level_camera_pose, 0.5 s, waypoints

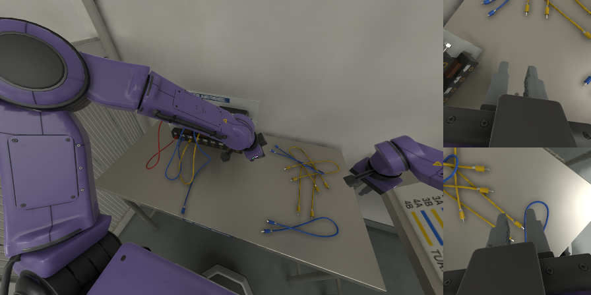R 478 470 260, 25 96 11, 42 0 -91, 25. L 143 413 378, 49 78 39, 24 30 -92, 25. Base. Head 20 46. Camera 692, 0 72 70, 100 0 0
R620617315525596511542500409025 L536603345549578539524530408025 B500500500 E500500

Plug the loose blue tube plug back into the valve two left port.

R619617315525596511542500409025 L508606334551586502466522409025 E499500
